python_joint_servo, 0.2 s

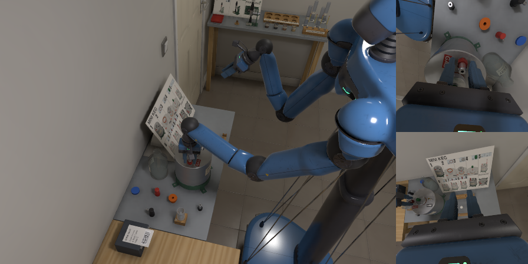R joints 30 16 137 24 -111 165, 509 -364 461, 71 4 -71, 5 -100 -1, 24. L joints -23 34 68 1 -102 -60, 588 0 220, 0 -1 -100, 99 13 0, 32. Torso joints 831. Base. Camera 375 863 1355, 14 -67 -73, -97 -23 2
right.servo_j([0.524, 0.271, 2.387, 0.426, -1.930, 2.878])
right.gripper.move(0.024)
left.servo_j([-0.397, 0.591, 1.188, 0.012, -1.775, -1.041])
left.gripper.move(0.032)
torso.move(0.831)
base.move(0.000, 0.000, 0.000)

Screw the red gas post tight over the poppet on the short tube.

left.servo_j([-0.398, 0.589, 1.186, 0.010, -1.768, -0.604])
